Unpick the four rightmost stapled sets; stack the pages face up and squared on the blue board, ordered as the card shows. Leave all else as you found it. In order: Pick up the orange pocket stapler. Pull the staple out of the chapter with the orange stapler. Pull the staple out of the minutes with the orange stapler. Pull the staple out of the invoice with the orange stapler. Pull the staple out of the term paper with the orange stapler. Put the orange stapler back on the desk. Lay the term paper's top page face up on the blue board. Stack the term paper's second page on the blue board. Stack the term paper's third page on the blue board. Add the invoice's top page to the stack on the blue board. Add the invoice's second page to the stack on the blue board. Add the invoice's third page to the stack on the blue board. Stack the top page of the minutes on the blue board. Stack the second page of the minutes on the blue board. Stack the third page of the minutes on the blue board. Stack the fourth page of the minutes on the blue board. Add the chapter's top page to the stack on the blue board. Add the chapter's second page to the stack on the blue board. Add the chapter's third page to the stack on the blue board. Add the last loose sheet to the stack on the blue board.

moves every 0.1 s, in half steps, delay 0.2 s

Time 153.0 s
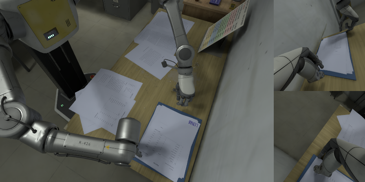C559 R496685277552581473428559537014t515529634i517573636m507547580r489543571e408614288 L549671337501600495482506598009t516462634i526437635m507437635r489456571e515578434

R477484521
R486480545498500498500
R505480568498500496500
R515480579498500494500
R517482581498500494500
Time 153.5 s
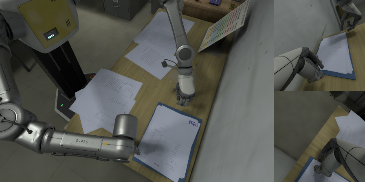C559 R494682281553580472429560537014t515529634i517572635m507547580r489543571e405612286 L549671337501600495482505598009t516462634i526437635m507437635r489456571e515578434

R515482581498500496500
R513484576498498496500
R508488548
R503494518
hold
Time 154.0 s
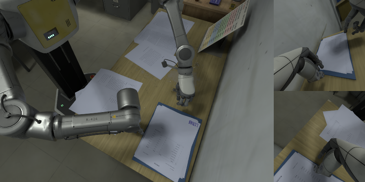C559 R499678301557577470432564535014t515529634i517572635m507547580r489543571e410611288 L549671337501600495482505598009t516462634i526437635m507437635r489456571e515578433

hold
R512500457498500496500
R527502415496500490500
R532506393496500488500
R532506393496500488500
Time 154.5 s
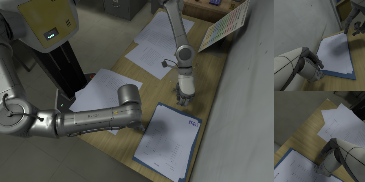C559 R500677300558576470432565534014t515529634i517572635m507547580r489543571e410611289 L549671337501600495482506598009t516462634i526437635m507437635r489456571e515578433

R534504395494500488500
R532506401494500488500
R527520423494500490500
R520532449
R511524478i500501500
